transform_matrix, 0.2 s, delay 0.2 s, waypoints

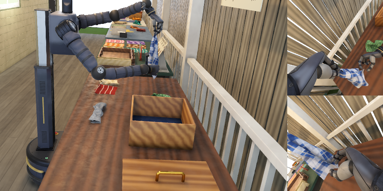R 659 -24 163, -10 98 -17, 99 8 -8, 23, tips 15 28 124, 24 66 125, 7 66 125, -10 40 66, -22 39 59. L 688 63 403, 0 0 -100, -87 49 0, 0, tips 13 -35 127, 22 -47 124, 5 -48 126, -10 -43 56, -22 -42 51. Base. Camera 325 -2143 686, 13 93 -33, 99 -11 8
right matrix: 0.068 0.993 -0.098 0.659 0.180 0.084 0.980 -0.024 0.981 -0.084 -0.173 0.163; gripper: 0.023; thumb: 0.015 0.028 0.124; index: 0.024 0.066 0.125; middle: 0.007 0.066 0.125; ring: -0.010 0.040 0.066; little: -0.022 0.039 0.059
left matrix: -0.487 -0.873 0.001 0.688 -0.873 0.487 0.000 0.063 0.000 0.000 -1.000 0.403; gripper: 0.000; thumb: 0.013 -0.035 0.127; index: 0.022 -0.047 0.124; middle: 0.005 -0.048 0.126; ring: -0.010 -0.043 0.056; little: -0.022 -0.042 0.051
base: 0.000 0.000 0.000

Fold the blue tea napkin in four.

right matrix: 0.066 0.993 -0.097 0.659 0.183 0.084 0.980 -0.006 0.981 -0.083 -0.176 0.159; thumb: 0.015 0.027 0.125; little: -0.021 0.039 0.059
left matrix: -0.495 -0.869 -0.002 0.688 -0.869 0.495 0.003 0.062 -0.002 0.003 -1.000 0.402; thumb: 0.017 -0.065 0.117; index: 0.021 -0.040 0.121; middle: 0.005 -0.038 0.120; ring: -0.010 -0.042 0.056; little: -0.021 -0.041 0.052
